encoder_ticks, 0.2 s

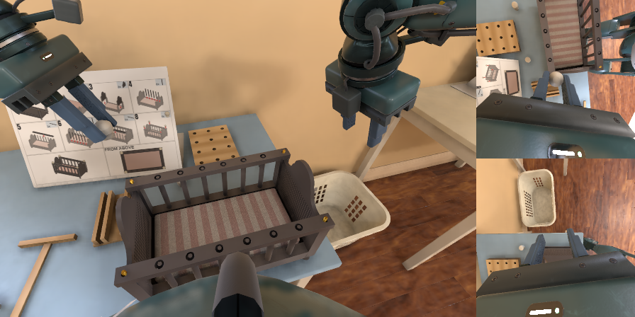R joints 126 39 -110 115 -80 99 -47, 413 -212 278, 16 -36 -92, -90 -44 1, 44. L joints 115 65 -95 111 -56 86 134, 391 215 301, -3 -40 -92, -100 9 0, 25. Torso joints 321. Base. Head 0 45. Camera 111 0 512, 71 0 -71, 0 -100 0
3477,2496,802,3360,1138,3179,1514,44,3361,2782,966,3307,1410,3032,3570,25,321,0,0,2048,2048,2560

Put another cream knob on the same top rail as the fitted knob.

3396,2448,796,3281,1100,3117,1445,44,3361,2782,966,3307,1410,3032,3569,0,321,0,0,2048,2048,2560
